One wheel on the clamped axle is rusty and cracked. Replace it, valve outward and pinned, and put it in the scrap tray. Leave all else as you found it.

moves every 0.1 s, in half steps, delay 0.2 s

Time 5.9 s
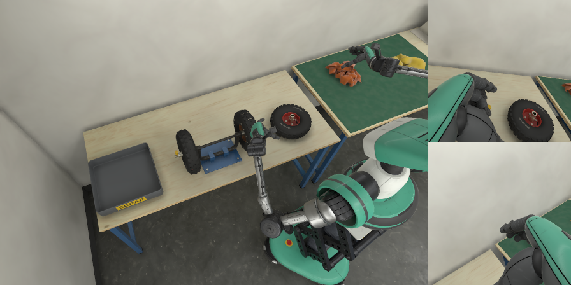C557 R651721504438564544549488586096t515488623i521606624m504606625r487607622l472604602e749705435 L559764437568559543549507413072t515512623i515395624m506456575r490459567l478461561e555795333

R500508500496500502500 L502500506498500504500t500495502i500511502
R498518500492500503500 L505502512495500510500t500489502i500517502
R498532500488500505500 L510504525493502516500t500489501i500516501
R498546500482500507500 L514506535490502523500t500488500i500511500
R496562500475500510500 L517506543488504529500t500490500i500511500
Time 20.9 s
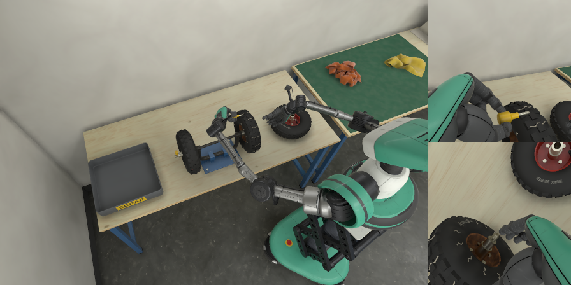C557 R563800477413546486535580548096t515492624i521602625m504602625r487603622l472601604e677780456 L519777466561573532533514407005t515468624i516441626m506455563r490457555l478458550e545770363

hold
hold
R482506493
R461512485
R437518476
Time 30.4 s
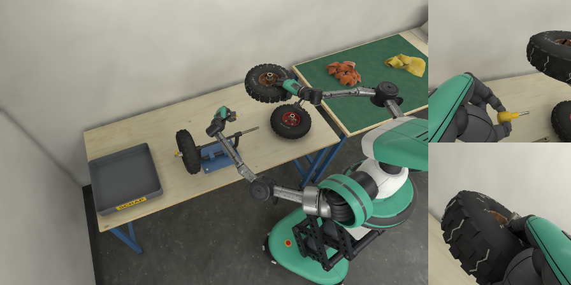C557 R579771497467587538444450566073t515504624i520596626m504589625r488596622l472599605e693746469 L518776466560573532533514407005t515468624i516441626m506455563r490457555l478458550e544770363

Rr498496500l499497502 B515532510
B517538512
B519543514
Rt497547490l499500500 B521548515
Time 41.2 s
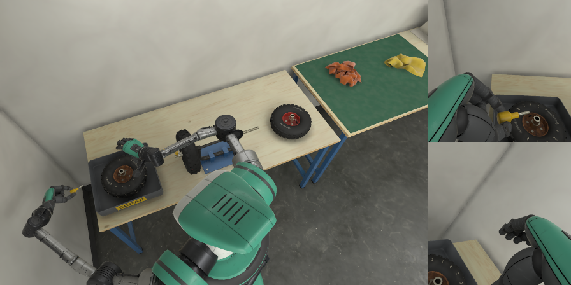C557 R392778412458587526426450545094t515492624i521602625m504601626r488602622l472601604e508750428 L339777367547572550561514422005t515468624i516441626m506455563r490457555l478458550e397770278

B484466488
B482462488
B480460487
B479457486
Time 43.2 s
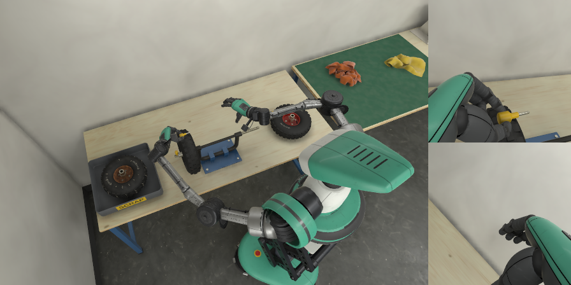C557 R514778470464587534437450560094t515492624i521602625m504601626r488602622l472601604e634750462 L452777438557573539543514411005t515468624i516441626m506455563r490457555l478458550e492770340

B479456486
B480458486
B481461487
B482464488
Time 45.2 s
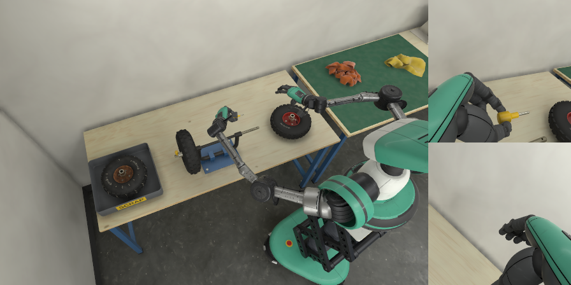C557 R585778491468587539445450567094t515492624i521602625m504601626r488602622l472601604e700750468 L520777466561573532532515406005t515468624i516441626m506455563r490457555l478458550e545770363

hold
R510508499500502500500m500501500r500501500 L498498500
R522518497500504500500 L496498500
R538532497500508500500
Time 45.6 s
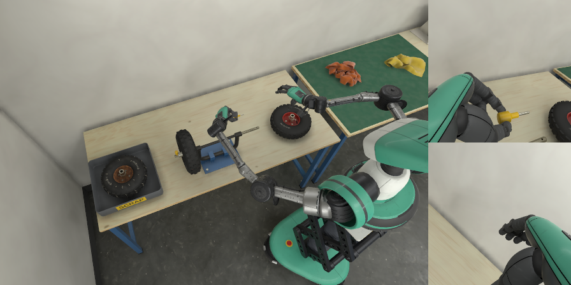C557 R585778491468587539445450567094t515492624i521602625m504601626r488602622l472601604e700750468 L520777466561573532532514406005t515468624i516441626m506455563r490457555l478458550e545770363

R552544497500510500500 L498498500
R569560494500512500500 L498496500
R578570495500514500500e555526490
R578578495500516500500e551522489
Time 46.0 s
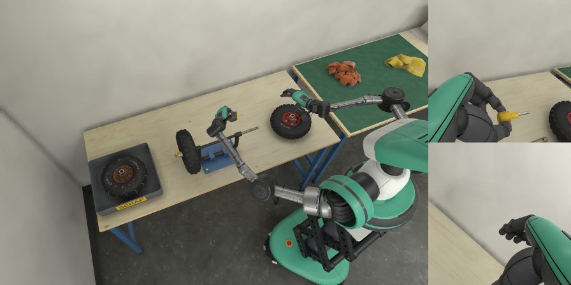C557 R595786490471587540449450570095t515492624i521602625m504602626r488603622l472601604e705753467 L519777466561573532532514406005t515468624i516441626m506455563r490457555l478458550e545770363

R573582495500518500500
R561590494500518498500 L500500500
R550596495500516498500
R540604497500516500500e503540488
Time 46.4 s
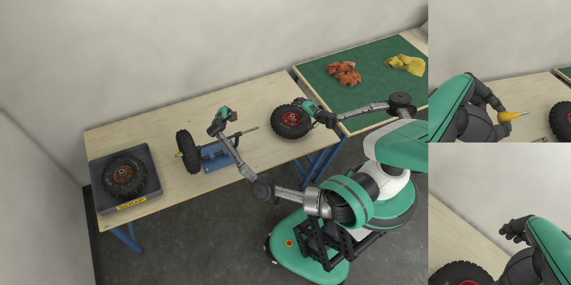C557 R611803489475586544458450576095t515492624i521602625m504602626r488603622l472601604e716759465 L519776466561573532532514406005t515468624i516441626m506455563r490457555l478458550e545770364

R534606498500516500500e493540489
R526594498500514500500e489538489
R522578497498512498500e489534489
R516554499500508500500e491524491
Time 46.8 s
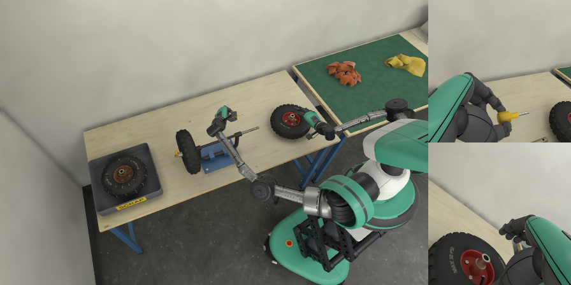C557 R619824489481586546467450580095t515492624i521602625m504602626r488603622l472601604e717767462 L519776466561573532532515406005t515468624i516441626m506455563r490457555l478458550e545770364

R510536499500506500500
R506518498
hold
hold
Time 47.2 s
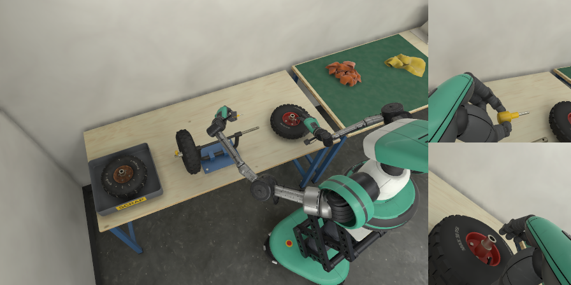C557 R622835488483587547471450582095t515492624i521602625m504602626r488603622l472601604e716773460 L519776466561573532532515406005t515468624i516441626m506455563r490457555l478458550e545769364

hold
R494508502500504500500
R486518503500510500500
R482536507500512500500
R479552513500514500500
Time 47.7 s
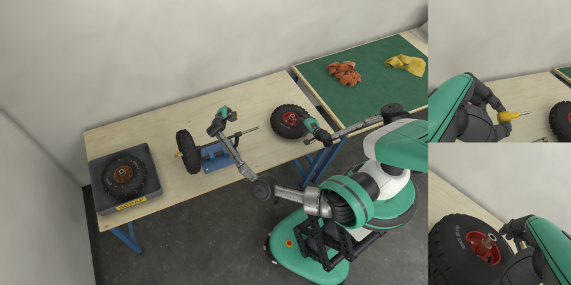C557 R622835488484587547472450582095t515492624i521602625m504602626r488603622l472601604e715774460 L519776466561573532532514406005t515468624i516441626m506455563r490457555l478458550e545769364

R483566515500510500500e455530489
R489568515
R497562516
R499550514
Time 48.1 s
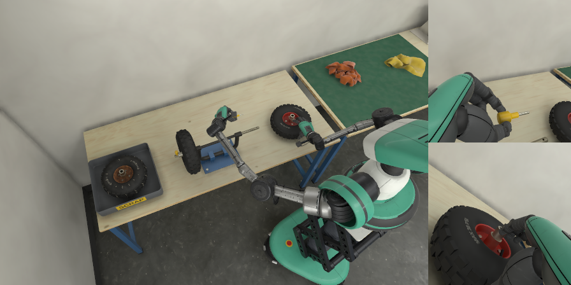C557 R618846491488587548480450584095t515492624i521602625m504602626r488603622l472601604e706780458 L519776466561573532532514406005t515468624i516441626m506455563r490457555l478458550e545769364

R499530508
R500516504
hold
hold
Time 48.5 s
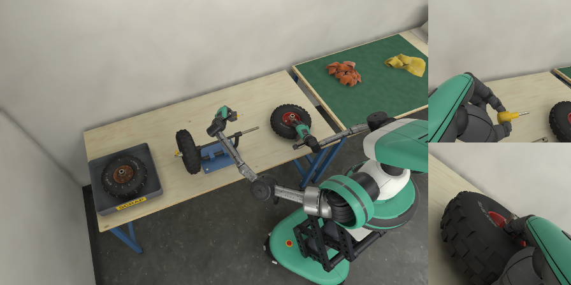C557 R617857493488587548480450584095t515492624i521602625m504602626r488603622l472601604e702784456 L519776466561573532532514406005t515468624i516441626m506455563r490457555l478458550e545769364

L500500502498500500500
hold
Rt500499500
Rt500502500i500496500m500499499r500498500l500498501
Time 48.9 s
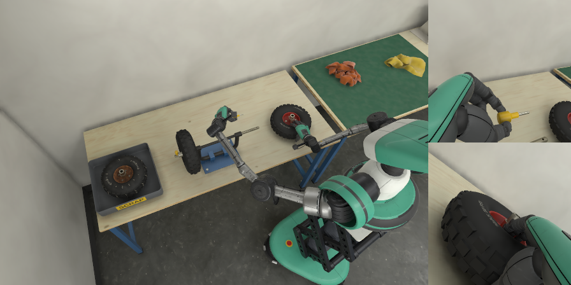C557 R617857494488587548480451585095t515492624i521602625m504602626r488603622l472601604e702784456 L519776466561573532532514406005t515468624i516441626m506455563r490457555l478458550e545769364

R500504500t500504500i500494500m500496499r500496500l500496502
Ri500494500r500496500
Ri500499500m500495500r500496500 L500500500
Rt500498501m500494501r500496500l500498501
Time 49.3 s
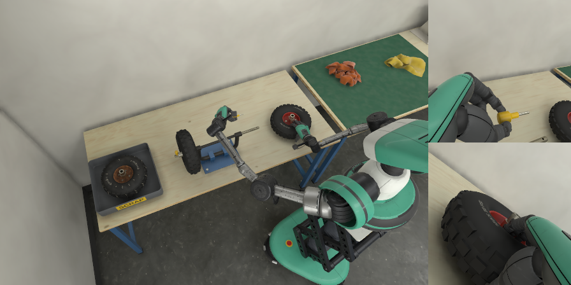C557 R617857494488587548480451585092t515493624i521598625m504601625r488601622l472599605e702785456 L519776466561573531532514406005t515468624i516441626m506455563r490457555l478458550e545769364

Rm500494500r500495500l500498501
Rm500495500r500501500l500497501
Rm500495500r500501500l500496502
Rt501510502i500493501m500498500r500499500l500495502
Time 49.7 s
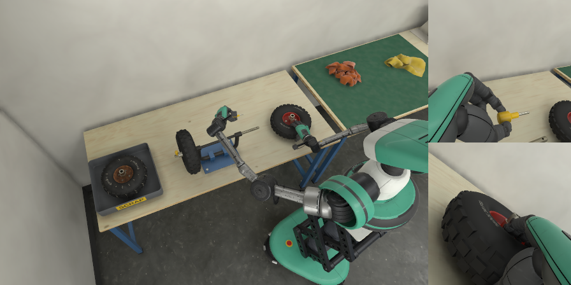C557 R617857494488587548480451585088t515493624i521598625m504595625r488598622l472597606e702785456 L519776466561573532532514406005t515468624i516441626m506455563r490457555l478458550e545769364

Rt501528503i500484502m500494500r500497500
Rt502545499i499476501m500489499r500495501l500499500
Rt502545496i499475500m500488499r500493501l500497501
Rt502544495i500474500m500488499l500497501
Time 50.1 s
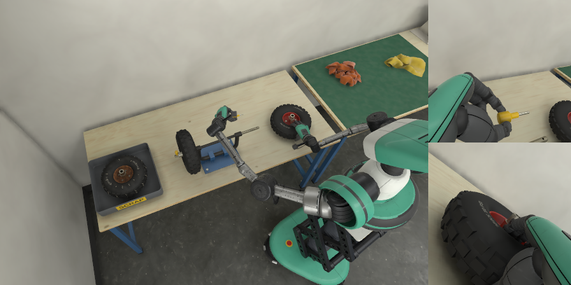C557 R617857494488587548480450584079t515499626i521595625m504592625r488597622l472594608e702785456 L519776466561573531532514406005t515468624i516441626m506455563r490457555l478458550e545769364

Rm500487499r500494500l500493503
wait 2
R502496500496500500500r500494500l500497501
R504488504490496499500
R507474511482492497500
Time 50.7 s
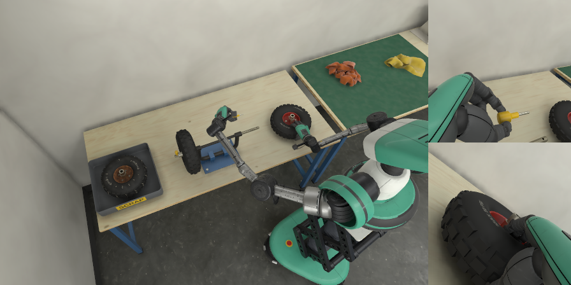C557 R617857494488587548479450584076t515502626i520594625m504590625r488596622l472594608e702785456 L519776466561573531532514406005t515468624i516441626m506455563r490457555l478458550e545769364

R509456517476488496500m501489499r500494501l500493502e538452525
R507446522468488496500e538438529
R502440526462490496500t499544494r500494501l500495502
R496430526462496498500t497544494l500497501
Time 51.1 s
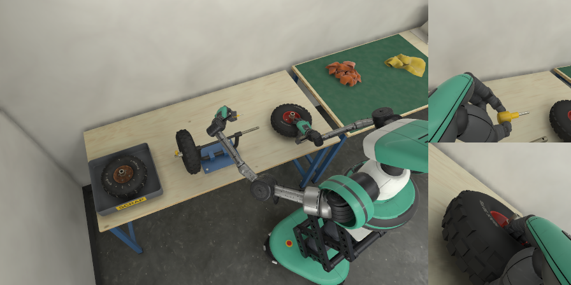C557 R619852496488593536472462588075t518501626i520593626m504589625r488594622l473592608e707779459 L519776466561573532532514406005t515468624i516441626m506455563r490457555l478458550e545769364

R492426524464502502500
R487420513467510508500
R486414505471516514500t496545494r500496500
R478416497477520521500
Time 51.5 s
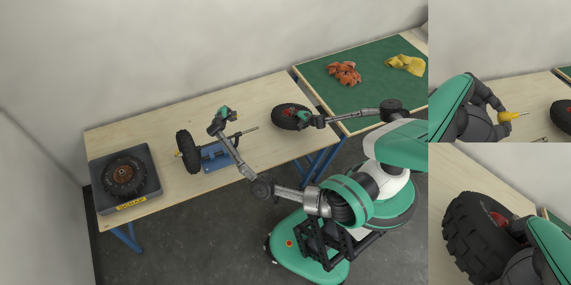C557 R618840500489599511472486595076t518500625i520593626m504588626r488593622l473591608e712769463 L519777466561573531532514406005t515468624i516441626m506455563r490457555l478458550e545769364

R472422494482524523500t496547494i501478499m500493498r500498500e496480506
R463436484484524523500e482486507
R457444479485524521500
R454452475485524521500t495547494m501491498
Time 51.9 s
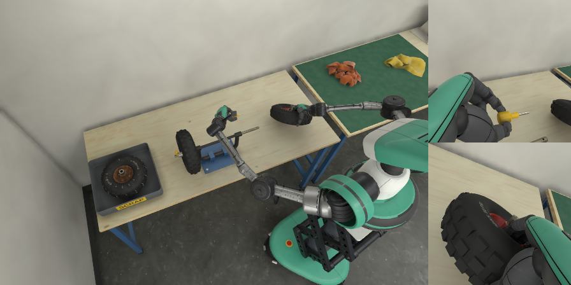C557 R613826498476597494488504599076t517499625i520592626m504588626r488592622l473590609e712764464 L519776466561573531532514406005t515468624i516441626m506455563r490457555l478458550e545769364

R454454475484526523500
R456456475484526523500
R456456475485524521500
R458456475485524521500t494546494
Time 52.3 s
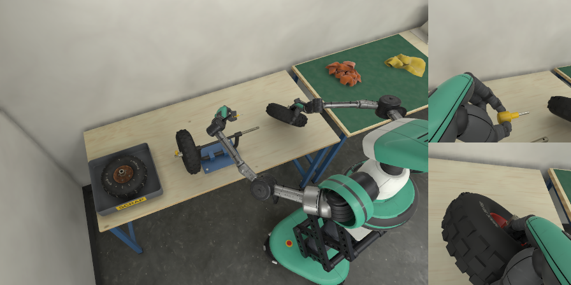C557 R602818493459590485505519598076t517500625i520592626m503588626r488593622l472591609e707764465 L519777466561573531532514406005t515468624i516441626m506455563r490457555l478458550e545769364

R460462475485524521500
R463470478483524521500e480504499
R465476478483524521500e480504499
R469480478484524523500e486510497
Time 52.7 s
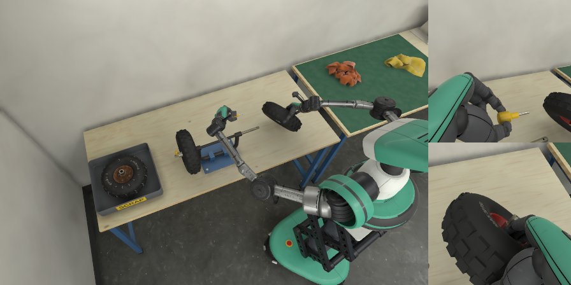C557 R592811488443580480518536592076t516500625i519593626m503589626r488593622l472592608e701766465 L519776466561573531532514406005t515468624i516441626m506455563r490457555l478458550e545769364

R472484476484524523500e488516495
R473486478483526521500e488516493
R473486478483524521500e486516493
R473488480483524521500e489516491
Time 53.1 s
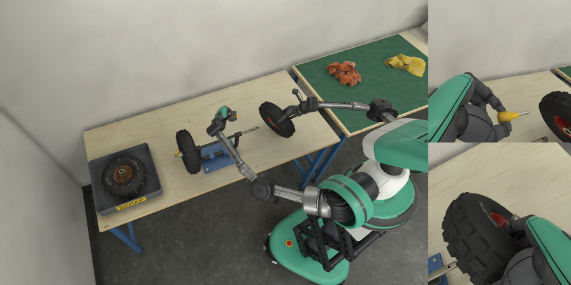C557 R584808484428567481527553580076t515500625i519593625m503589625r488594622l472592608e697768464 L519777466561573531532514406005t515468624i516441626m506455563r490457555l478458550e545769364

R471492480483524521500e487520491
R469492484485522521500e485518491
R471494488487520519500i503475500l499496501e483516491
R479492491489516513500e486510493
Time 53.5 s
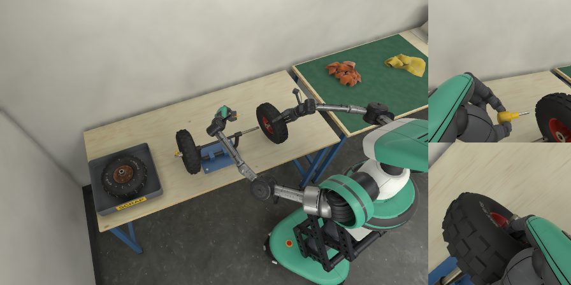C557 R578807481417554485532567567076t515501625i519593625m503589625r488594622l472593608e694772462 L519776466561573531532514406005t515468624i516441626m506455563r490457555l478458550e545769364

R486494493495510508500
R496494496500504504500
R500492498
hold
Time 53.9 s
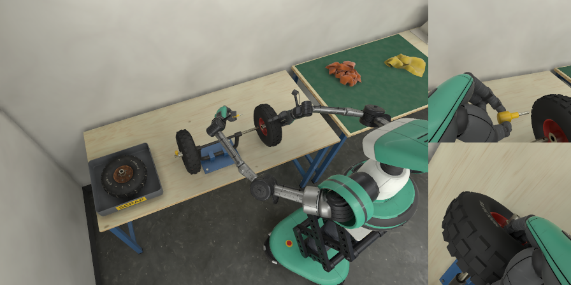C557 R572807479411544490532576556076t515501625i520594625m503590625r488594622l472593608e691775460 L519777466561573531532514406005t515468624i516441626m506455563r490457555l478458550e545769364

hold
R500490498502498502500 L503512486
R496490500502496504500 L506530472
R494490500502496504500 L509556454
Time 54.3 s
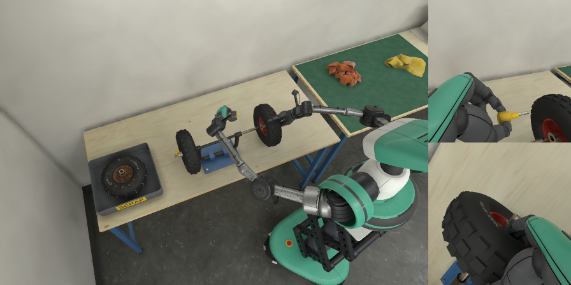C557 R572807480411544490532576556076t515501625i520594625m503590625r488594622l472593608e690775460 L519777466561573531532514406005t515468624i516441626m506455563r490457555l478458550e545769364

R494490500502498504500 L510574441
L510586433
L511588431
L513590431
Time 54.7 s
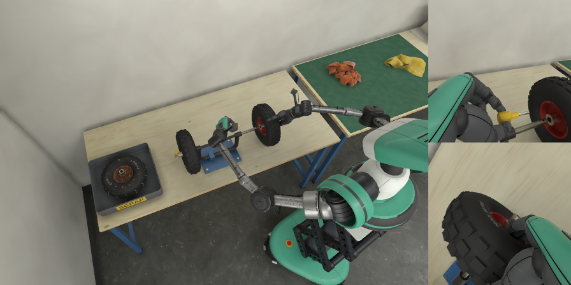C557 R570806480410542488529578556076t515501625i520594625m503590625r488594622l472593608e690775460 L520790456561573532532514406005t515468624i516441626m506455563r490457555l478458550e546778354

R504492498 L515590431
L512588433
L510584437500500500500
L509566451
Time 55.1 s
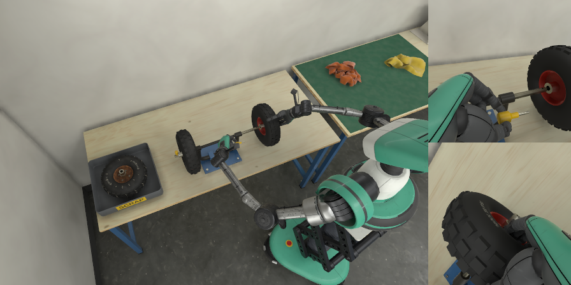C557 R570806480410542488529578556076t515501625i520594625m503590625r488594622l472593608e690775460 L522810442561573532532514406005t515468624i516441626m506455563r490457555l478458550e549788339

L508542466
L505518482
Rt495544494m502489499r499496500l498496502 L503506492
hold
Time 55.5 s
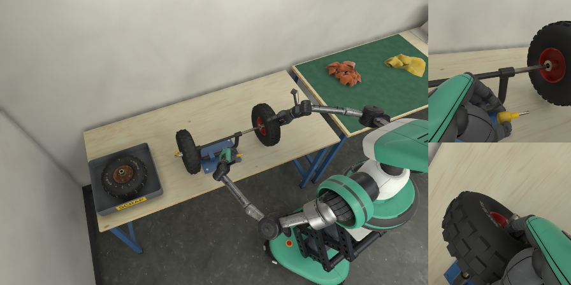C557 R570806480410542488529578556076t515501625i520594625m503590625r488594622l472593608e690775460 L524822433561573532533514407005t515468624i516441626m506455563r490457555l478458550e553793330

hold
Rl499497501
hold
L504496498
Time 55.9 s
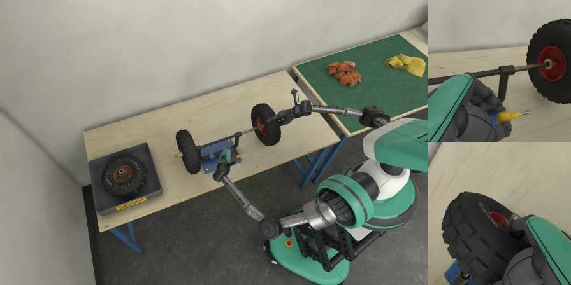C557 R570806480410542488529578556076t512501625i520594625m504590626r487596622l472595607e690775460 L524823433561573532533514406005t515468624i516441626m506455563r490457555l478458550e554794329

Rt500543495l498499501 L504494496
Rt501543495l498492503
Rl497498501
Rt501543495l497496502 L502498498
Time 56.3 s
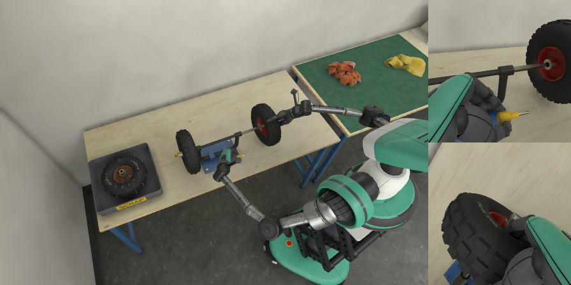C557 R570806480410542488529578556076t511502625i520594625m504591626r487596621l472596607e690775460 L524822433561573532532514406005t515468624i516441626m506455563r490457555l478458550e554794329

Rr499494500l498496502
R502494498
R500494496
R494494494502500502500
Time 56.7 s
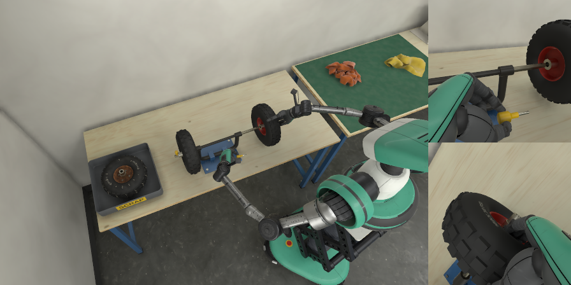C557 R570806480410542488529578556076t514502625i520594625m504591626r487596621l472595607e690775460 L524822433561573532532514406005t515468624i516441626m506455563r490457555l478458550e554794329

R488494493
R483494491502502502500
R479494489
R479492489
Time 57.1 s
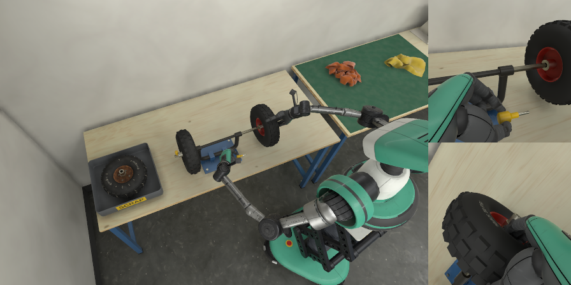C557 R568806479410542488529578556076t514502625i520594625m504591626r487595621l472595607e688776460 L524822433561573532532514406005t515468624i516441626m506455563r490457555l478458550e554794329

R485492491
R491492491504500502500
hold
hold
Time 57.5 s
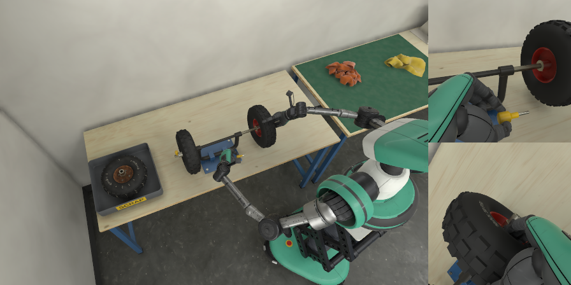C557 R564806477410541489529578555076t514502625i520594625m504591626r487595621l472595607e684776459 L524822433561573532532514406005t515468624i516441626m506455563r490457555l478458550e554794329

R504492498502500502500
hold
R502492498t500543495m500488499r499493501l497495502
R496492496502498502500
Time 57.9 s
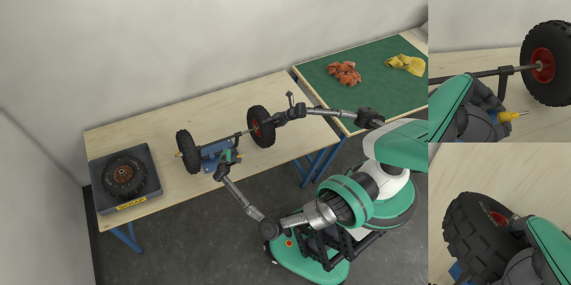C557 R563806477409541489528578555076t514502625i520594625m504591626r487595621l472595607e683776458 L524822433561573532532514406005t515468624i516441626m506455563r490457555l478458550e554794329

R487492491502498504500
R473492486
R457492479502500504500e460494491
R444492474e449490487 Le494496496
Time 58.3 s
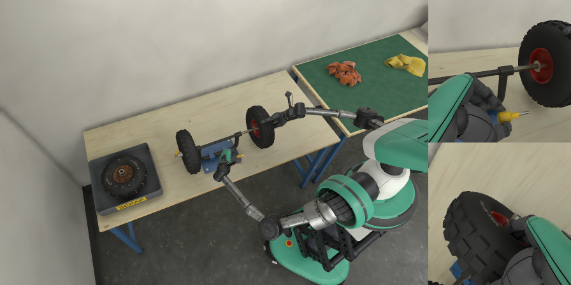C557 R561806476409540488527579555075t515502626i520595625m503591626r487595622l471594608e682776458 L524822433561573532532514406005t515468624i516441626m506455563r490457555l478458550e554794329

R440492472e443490480
R438492470e444492474
R446492474t498542495i503473500r500494500l498496501e451492477
R453494477e461494479
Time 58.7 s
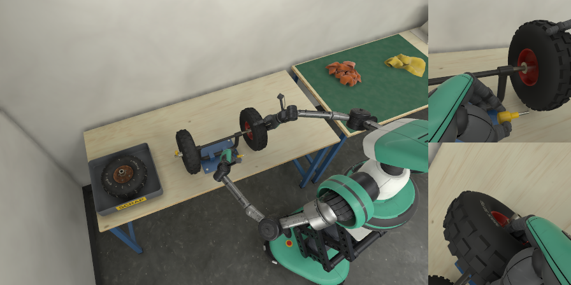C557 R550806472409540488528578555075t515503626i520595625m503591626r487595622l471594608e672774455 L524822433561573532532514406005t515468624i516441626m506455563r490457555l478458550e553793329

R467494484e473496484
R481492489t497542495l499494502e485498491
R491492491e494500496
Re498502498
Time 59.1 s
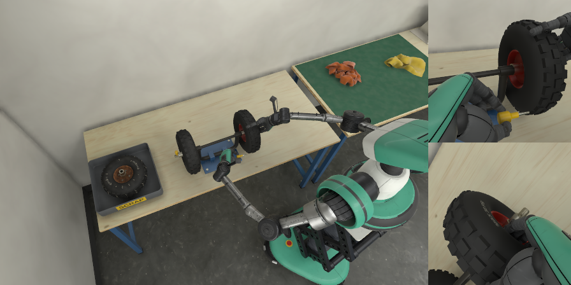C557 R542806469409541489528578556075t516502626i520595625m503590626r487595621l471594607e662772450 L524822433561573532532514406005t515468624i516441626m506455563r490457555l478458550e553793329

hold
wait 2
R492496493t497522500i501486501m501494500r500497500l499497501
Rt500499500i500499500m500499500r500499500l500501500
R494496494i500501500m500501500r500501500
